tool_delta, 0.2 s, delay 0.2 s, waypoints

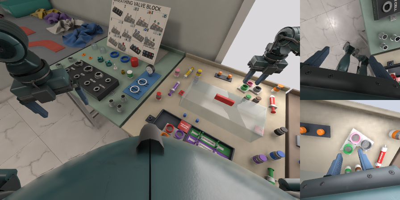R 486 402 427, 2 100 0, 98 -2 -20, 43. L -269 317 221, -1 100 -1, 91 1 41, 110. Base. Head 0 52. Camera 1315, 0 79 62, 100 0 0

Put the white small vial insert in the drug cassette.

R503494521500501499500 L500500500499500501500 B500500500 E500499
